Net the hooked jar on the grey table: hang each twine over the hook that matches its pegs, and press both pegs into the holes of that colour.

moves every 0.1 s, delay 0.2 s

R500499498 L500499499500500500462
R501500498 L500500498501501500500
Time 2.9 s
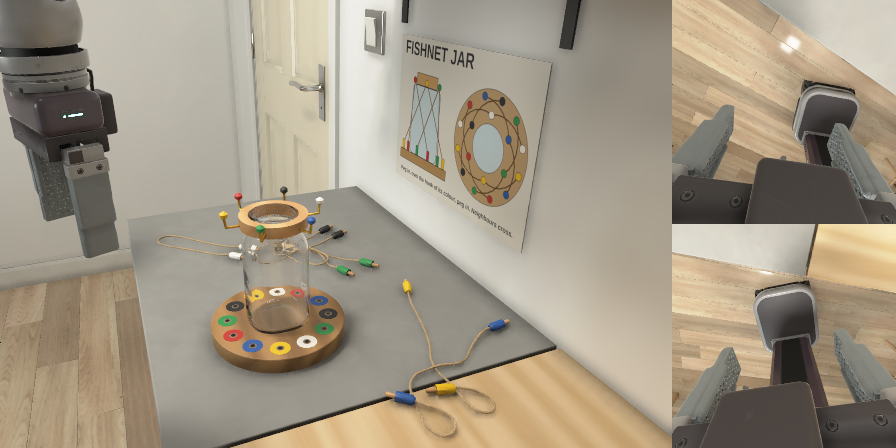C524 R440554364501600500568499427094e421455311 L388556456500600500568500427094e366465399

R502500496 L501501497502503501500
R504501493 L502504496503507503500
R506502490 L503506495504511504500
R508503489 L504508494505514505500
R508503488 L505509494506516506500
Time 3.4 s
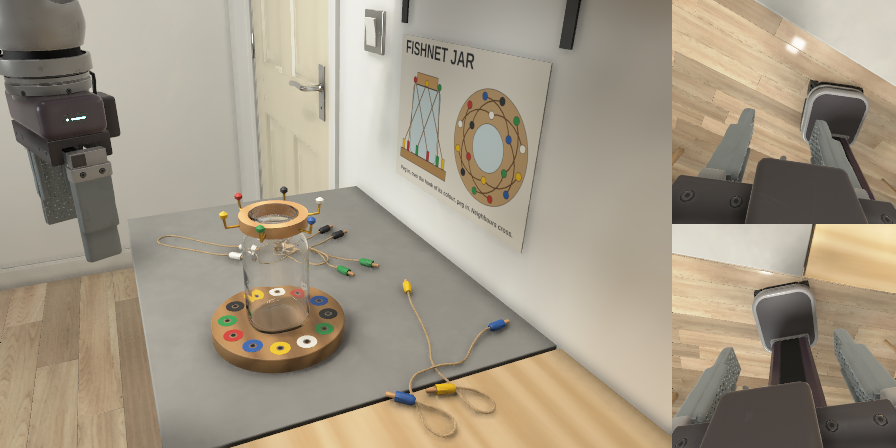C524 R441554362501600500568499427094e422455310 L389558455497600504560505421056e367465398

R508503488 L506509495507517506500
R508503488501500499500 L507508495507517506500
R507502488 L508508495506517506500
R507502489 L508507495506517506500
R506502490 L509507495506517506500
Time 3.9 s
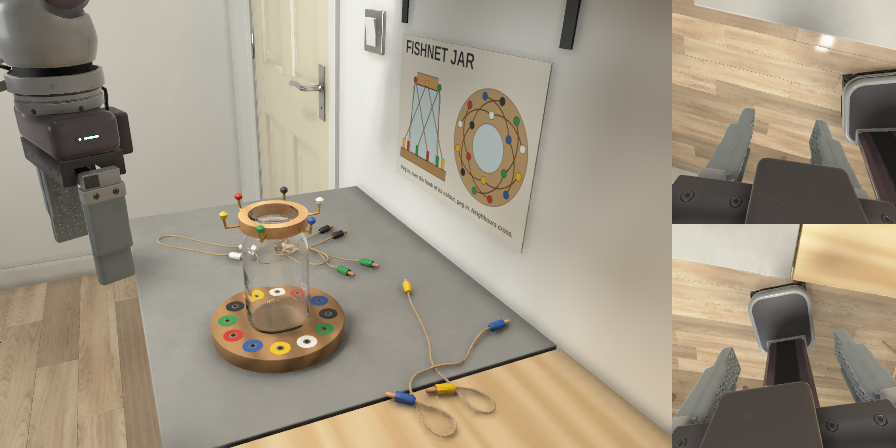C524 R446556356501600501568500427094e423454307 L393563453489598518532521407056e371465395

R506502491 L510506496506517506500
R505501492 L510506496506517506500
R505501492 L510506495506517506500
R505501492 L510505495505517506500
R504501493 L510505495505517506500
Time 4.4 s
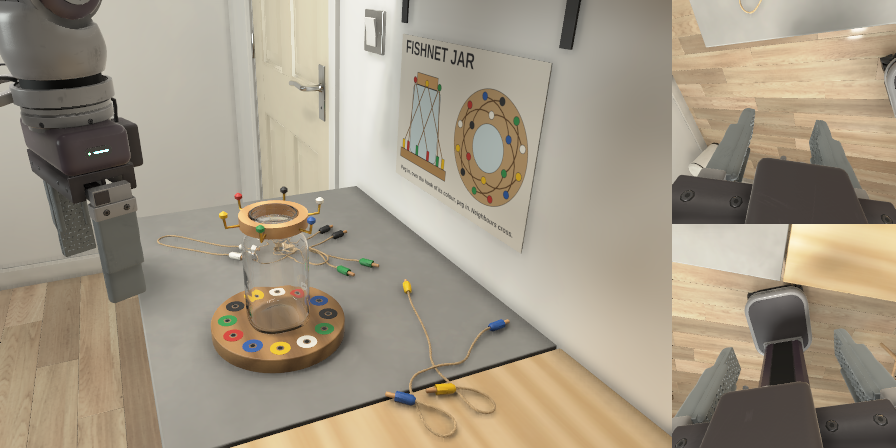C524 R449557352501600501568500427094e423454306 L398568451486593533498533405056e376465392

R504500494 L510505495505517506500
R504499494 L510505495505517507500
R504499494 L510504496506517507500
R503499495 L509504496506517507500
R503499496 L509504495505517508500
